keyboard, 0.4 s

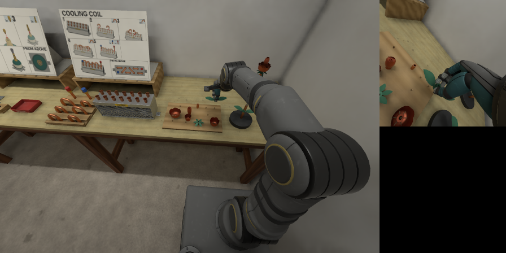R 120 425 493, 0 100 0, -2 0 100, 7, tips 12 27 105, 20 47 106, 5 47 106. Camera 547, 0 79 61, 100 0 0

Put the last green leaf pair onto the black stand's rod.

> d63 r55 s15 q15 x7 thumb 1 2 -1 index 0 -1 0
